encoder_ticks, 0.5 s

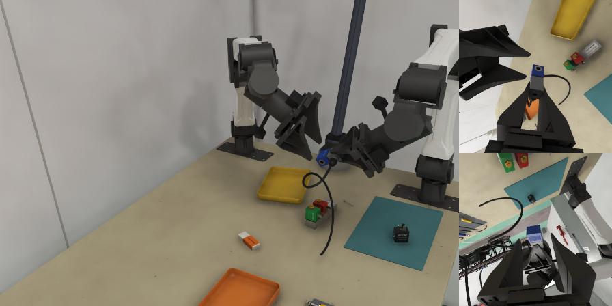R joints 41 33 49 68 43 -33, 344 92 219, -23 78 -59, -96 -8 27, 56. L joints 0 -3 103 59 39 34, 342 152 219, 22 -78 -58, -29 52 -80, 20. Camera 1158 494 648, -71 -56 -43, -59 80 -6
2515,2429,2605,2819,2532,1676,56,2048,2016,3225,2716,2488,2434,20

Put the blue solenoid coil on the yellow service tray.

2547,2462,2579,2791,2548,1729,45,2048,2016,3225,2716,2488,2434,10
